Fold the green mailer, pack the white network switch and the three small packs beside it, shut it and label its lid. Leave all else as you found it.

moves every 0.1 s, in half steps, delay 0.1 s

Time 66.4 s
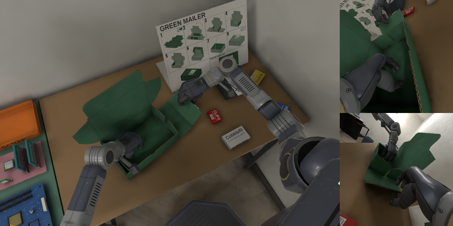C563 R513706368460589481419455462011t517524607i518558608m506543574r490540566l479539560e599680331 L464716321500600500448500414031t515476624i524431625m506431625r490460566l479461560e428660225

R489478488506496489500i501495500 Lm501500500
R475464477513498475500i500495500
R463454467517498464500t500505499i500497498
R456454462519500463500t501513496i502491493m500501498r500500497l500500498
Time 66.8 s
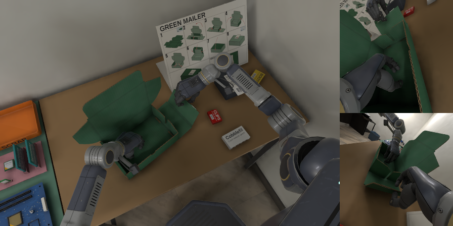C563 R509699364476596488414473457008t517525606i519552608m506543574r490540566l479539560e598674336 L464716321500600500448500414031t515476624i524431625m507431625r490460566l479461560e428660225

R453460461519500463500t503521491i504485487m500500497
R450466457518500466500t503522489i504484487m500500497r500500497l501500497e459438547
R448474455518500466500t503518490i503486489m500500497r500500497l501501497e448436543 Lt500505501m499499500
R446482454518502468500t504522487i505480485m500500497r500500497e434440536
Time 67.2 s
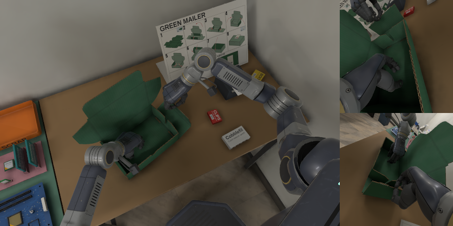C563 R500692355503600501411503455000t516533606i520549606m506543570r490540562l479539556e590661345 L464716321500600500448500414030t515476624i524431625m507431625r490460566l479461560e428660225

R444490454516502468500t504522486i505479483m500500497r500500497l500500498e420444529
R444500454516502466500i505479481m500500497r500500497l500500498
R451504461515502472500t504522483m500500497l500500498 Lm500501500
R473502479507502486500i506479479m500500497r500501497l500501498
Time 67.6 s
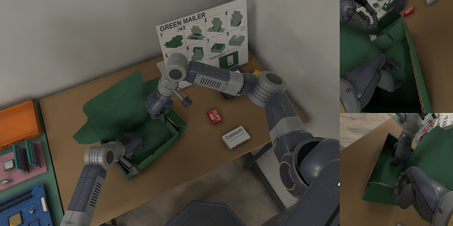C563 R490691347526596513415529457000t516535606i520549609m506543566r491540559l479540553e572650350 L463716321500600500448500414030t515476624i524431625m506430625r490460566l479461560e428660225

Rt505519486i506478478m500500497l500501498
R502500502500500500500t505518489i505482482m500501498
R502500500t505521488i504484485r499501499l500501499
Rm500501499l500501499 Lt499506501
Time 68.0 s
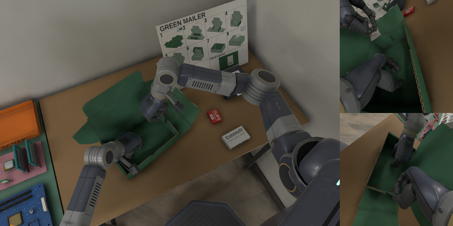C563 R489691346528595514415531458000t516539604i520546606m506544563r490541557l478541551e570649350 L463716321500600500448500414030t515475624i524431625m506431625r490460566l479461560e428660225

Rm500501499r499501499 Li500499500
Rt504516490i503487488m500501500r500502499
Rt504515491i503487489m500500501r500501500l500500501 L500500500
Ri503488488
Rt504515490i504488488r500500501 L500500498t499505501
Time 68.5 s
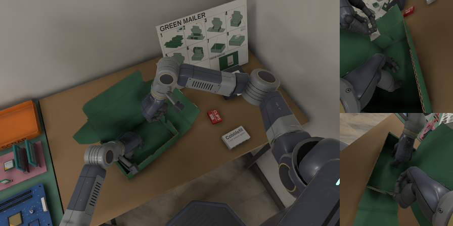C563 R489692346528595514415531458000t516540604i520547606m506545564r490543556l478542552e570649350 L463716321500600499448499415034t515479625i524430625m506431625r490460566l479461560e428660226

Rt504515489i504488487 Lt499501500
Rt504516488i504486486 Lt499501500
Rt504515488i504487487m500501498r500501498l500500499 L499502496t499500500
R502500500t504510492i504491491m500501497l500501498 L496508493500500502500
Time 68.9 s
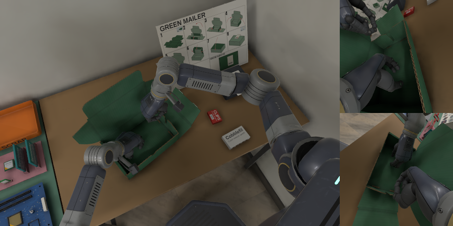C563 R489691346528595514415531458000t516540603i520548606m506545563r490543557l478542552e570649350 L463716321500600500448500415033t514478625i524430625m506431625r490460566l479461560e428660225

R502502500t503505495i503495494r500501498 L494514489498500502500t500499500
Rt502500498i502500498m500501497r500501498l500501498 L496516491
Rt501496501i501504501r500501498l500501498 Lt500502500
Rt501493503i501506503m501500500r499500499l501500500 Li500501500
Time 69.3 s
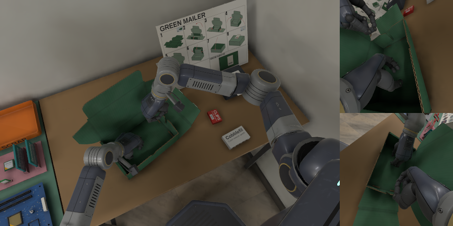C563 R489692346528595514415531458000t517539602i521550605m506546560r490544554l477543549e571649350 L463716320499600499448499414030t515475624i524430625m506431625r490460566l479461560e428660225

Rt500494503m500498504r500499502l501499502
R505500503499500504500t501501500i500498499m500499505l501499502 Lm501499500
R529496525490500522500t500498503i499502502m500498506r500498505l501497503 Li500501501
R556496546480500541500t498486509i496519509m500498507l501497505
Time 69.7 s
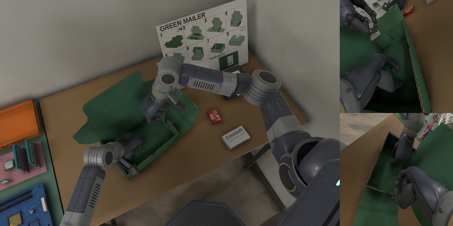C563 R491691348521597511413524457000t517535604i521552606m507545565r490542557l478542551e576652349 L463716320500600500448500414030t515475624i524430625m507431625r490460566l479461560e428660225

R571502557475500548500t497477510i495532510m500499509r500499506l500499505
R571508557473500550500t498478507i496528506r500499504l500499504e592576453
R565512556475500548500t498486503i497515501m500501504e570566451 Lm499500500
R559510551478500543500t500494501r500500502l500500502e544552456
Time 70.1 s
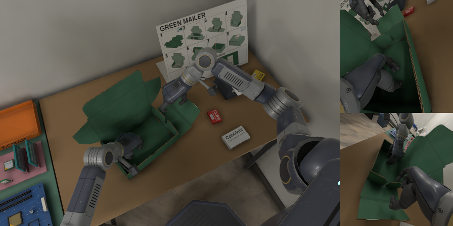C563 R505693360484598492412483456039t514510615i516584617m507544573r490541562l478539557e596668340 L463716320500600500448500414031t515476624i524431626m507430625r490460566l479461560e428660224

R553484542486498529500r500500502l501500502e524520479 Lt501501500
R548458535496494511500r500500502e513484505
R551452530510484488500t500501500r500500502l501500502e504448532
R557458527518474470500i500499500e499422543 Lt501501501
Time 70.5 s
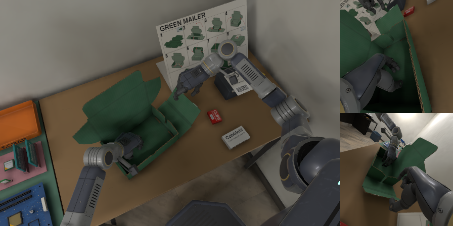C563 R516686368475596488417472452042t515508615i515585616m507544574r490541565l479539559e601667340 L463716320500600500448500414031t515477624i524432626m506430625r490460566l479461560e428660224

R557462527523470463500t500501500r500499501l500500501
R554466526523474465500 Lt501500501i499499500
R533478514516484476500
R511492504
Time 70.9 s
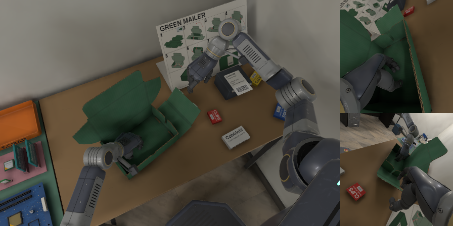C563 R528680374499600500423499436040t515509615i515584616m507544574r490540566l479539560e600652346 L463716320500600500448500414030t514475625i523431625m506430625r490460566l479461560e428660224

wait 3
Lt502502500
Rt500500501i500501501m500500501
Rt501495504i501506505m499500512 Li501500500
Rt503488507i504514508m498509532
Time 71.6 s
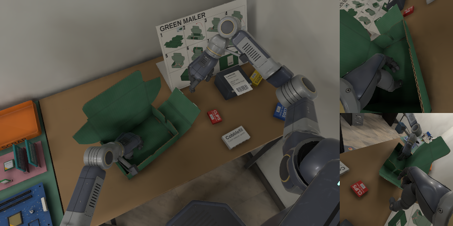C563 R528680374500600500424500435041t515509616i515585617m507544575r490540566l479539560e600652346 L463716320500600500448499415031t514476624i523431625m506430625r490460566l479461560e428660224

Rt500482507i505515507m499538547
Rt497486504i506510503m501560537
Rt500492501i505503501m502546518
Rt500496499i504504499m501528502
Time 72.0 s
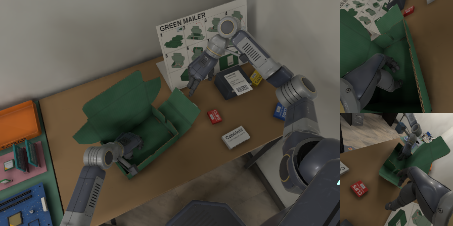C563 R528680374500600500424500435091t514490624i521602625m506589626r490540566l479539560e600652346 L463716320500600500448500414031t515476624i524431625m506430625r490460566l479461560e428660224

Rm500510499 Li499500500
hold
R510520510498500502500t500509501i500489501m500490500 Lt502501501i499500501
R530556529495498505500t500517501i500484501m500488500
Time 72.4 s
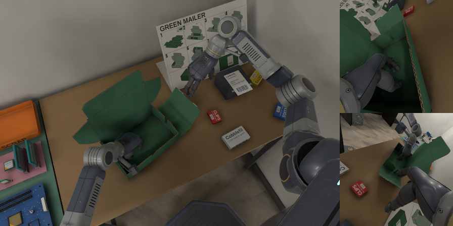C563 R528680374500600500424500435096t515488623i524605624m506605625r490540566l479539560e600653346 L463716320500600500448499415031t515476624i524431625m506430625r490460566l479461560e428660224

R537582533488498511500i500486501m500488500
R527590523482500520500t500512500i500488500m500488500e497542484
R502570500484500522500t500507500i500495500m500489500e493538487
R470532473490500512500t500507500i500496500m500495500e492530489
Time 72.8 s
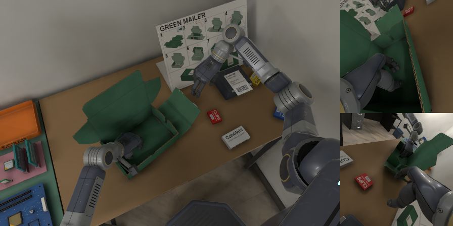C563 R534698379489599490425485436066t515506624i524586626m506588625r490540566l479539560e599661343 L463716320500600500448500415030t515476625i523431626m506430625r490460566l479461560e428660224

R450496457495500505500t500503500e493518493 Li500499500
R450476455t500509500i500495500m500497500r500501499l500500499 Lt503501500
R452470457t501516499i499491500m500493499r500500497l500500497 Lt503501500
R452468457t501521497i499489499m500490498r500500497l501500497
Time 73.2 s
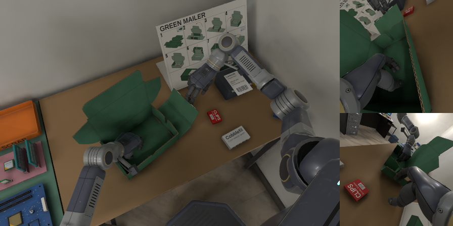C563 R524696371484598487426479436053t515514624i524582626m506582625r490540565l479539559e598664342 L463716320500600500448500415030t515476625i524431625m506430625r490460566l479461560e428660224

R450468457t499494500i500502500m501502500r500500502l500500501
R450470457502500498500t499487501m501507501r500500502l500500502
R450474457505500495500m501509502r500500502e486490509
R450476455507500493500m500506501r500500501e482484512
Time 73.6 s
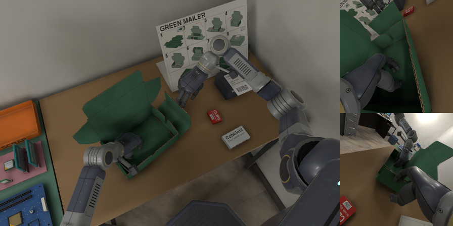C563 R514690362486598488426481436052t515515624i524581626m507581625r490540565l478539559e595664343 L463716320500600500448500415030t515476624i524431625m506430625r490460566l479461560e428660224

R450480453509500492500m500504501e476486513
R447484452509500492500e470486512
R446492454508500490500 Li500499500
R446502456508500490500 Lt503501500
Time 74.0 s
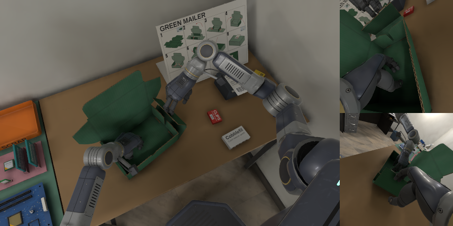C563 R503686353492599494425490435057t515512624i524582626m507584626r490540566l478539559e589660346 L463716320500600500448500415030t515476624i524431625m506430625r490460566l479461560e428660224

R450514455508500490500m500501500
R455520460509500492500
R465532468507500494500m499500500e474502501 L499514494
R480548480e489512496
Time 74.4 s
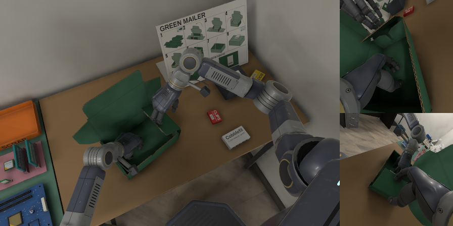C563 R493689344499600500424499435057t515511624i524582626m507584626r490540566l478539559e581660347 L463716320500600500448500415030t515476624i524430625m506431625r490460566l479461560e428660224

R492558491
R500562500m500499500 Li499501501m501500501
R503550504
R502524502
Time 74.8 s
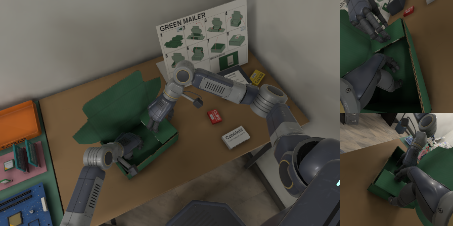C563 R491701343500600500424500435056t515511624i524582626m506583625r490540566l478539559e582666344 L463716320500600500448500415030t516476624i524431625m506431625r490460566l479461560e428660224

R502506500m500499500 Lt501501501
hold
Lt500501501
hold
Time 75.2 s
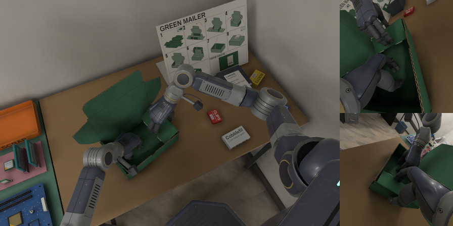C563 R491703343500600500424500435056t515511624i524582626m506583625r490540566l478539559e582666344 L463716320500600500448500415030t517476625i523431626m507431626r490460566l479461560e428660224

Rm501499500 Lt499501500
R496502501500496498500t500505500i500495500m501500500 Lm500499500
R491506504500492498500
R489506504500492500500t500501500i500495500 Lt498501500
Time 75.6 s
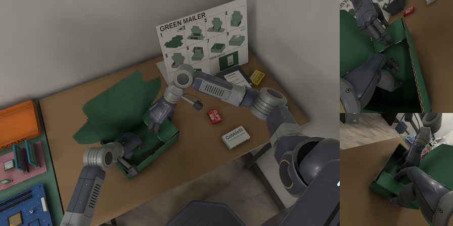C563 R491703343500600500425500433054t515513624i524580626m507582625r490540566l478539559e580665344 L463716320500600500448500414030t516476625i523431626m507431625r490460566l479461560e428660224

R495506505499496504500t500508500m499496500 Li501500500m499499500
R501504506497498505500t500508499r500500499l501500499
R505504505495500505500t500509499r500501498
R505506503495500505500t499507499i499495499m500497499l500500498 Lt497501500
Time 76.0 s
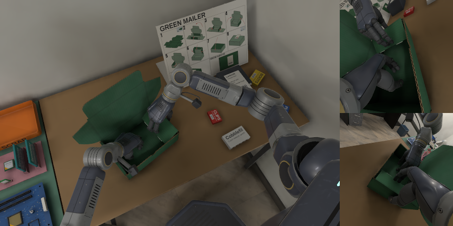C563 R490704344498600498428497431048t516516624i524578626m506579625r490540566l479539559e580667344 L463716320500600500448500414031t517476624i524431626m506430625r490460566l479461560e428660224

R502506502495500505500t499506499i499493499m500496499r500500498 L499514494498502502500
R502506502495500505500t499507499m500495499
R502504502497500505500t500508499i500494499r500500498 Lt496501500
R502504502496500503500t500510499i500494499m500496500l501501499 Li500500499m501500500
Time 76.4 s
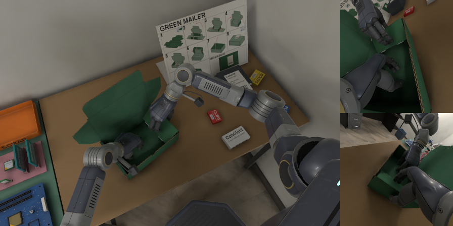C563 R491705345494600494428492431041t515520624i523575625m506575624r490540563l478539557e581669342 L463716320500600500448500414031t517476624i524431626m506430625r490460566l479461560e428660224

R502506502495500503500t500510499i500493500m500496500 Lt496501500
R502506502495500505500t500511498i500493499m500496499 Lm500501500
R502504502497500505500t500511498i499492499m500495499l500500499 Lt496501500
R502502502496500503500t500512498i499492498m500495499r500500499 L497514496i500500501
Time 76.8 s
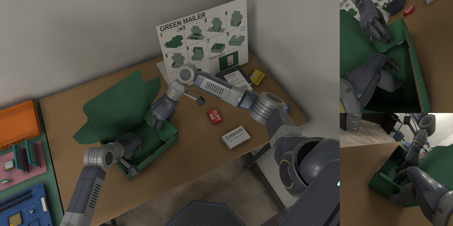C563 R492706346491599491428487432031t515525623i524571625m506571624r490541562l479540556e582670341 L463716320500600500448499414030t516475624i524431625m506430625r490460566l479461560e428660224

R502502500496498503500t501513498i499492499m500495500 Lt496501501
Rt501513497i500492498m500495499
R500500498t501515497i500491499m500495499 Lt495501500
Rt501516496m500495499r500501499l500500499
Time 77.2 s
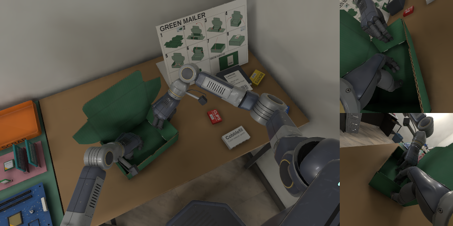C563 R492706346489599490428485432022t515529623i523565624m506565623r490541561l479540556e583671341 L463716320500600499448499415030t516475625i524431625m506431625r490460566l479461560e428660225

R499500496t501517495i499492498m500495499
R499502496t501519494i498490497m500494498 Lm501499500
R500502498t501520494i498489497m500493498 Li500498500
Rt502521493r499500499l500501499
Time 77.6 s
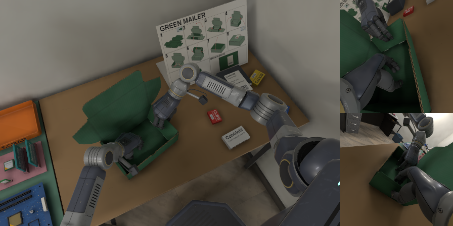C563 R493706347489599490428485432017t515531623i523564625m506563623r490542560l479540555e583671341 L463716320500600500448500415030t515476624i524432625m506431625r490460566l479461560e428660224

Rt502521493i499488497m500492498
Rt502522492i499487496m499491496 Li500499501
Rt502523492
Rt502524491m499491496r500500499
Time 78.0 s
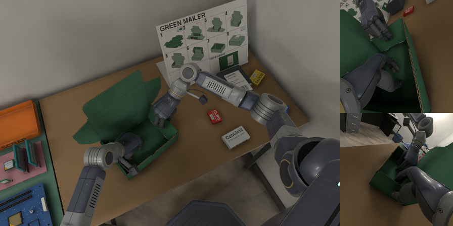C563 R493706347489599490428485432016t515532623i524563625m506562624r490541560l478541554e583671341 L463716320500600499448499415030t515476624i524431625m507431625r490460566l479461560e428660224

R499504496498500502500
R500510498t503526490i498486495m500490496l501500499
R500518500500500500500 Lt497500500i501498500
R500524498505500493500t503526489i497485494m500489495r500501499e496496503
